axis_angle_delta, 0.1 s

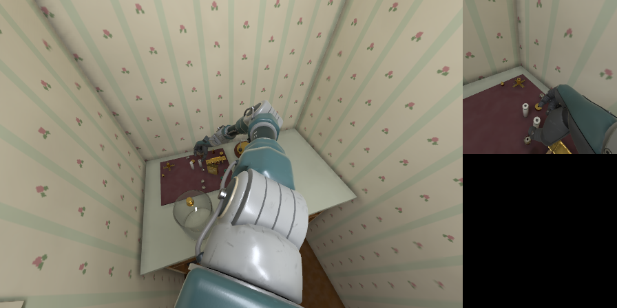R 428 -575 101, 20 45 -87, 91 -42 0, 28, tips 15 17 124, 15 77 125, 6 43 74, -10 40 66, -21 39 59. Base. Head -73 49. Camera 75 -82 790, 20 -63 -75, -95 -30 0

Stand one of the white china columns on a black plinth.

position: 0.0 -0.1 -0.1; rotation: 0.54 -0.01 -0.84 0.1; gripper: 2.7; thumb: 0.0 0.3 0.0; index: 0.0 -0.2 0.0; middle: 0.0 0.0 0.0; ring: 0.0 0.0 0.0; little: 0.0 0.0 0.0
base: 0.0 0.0 0.0
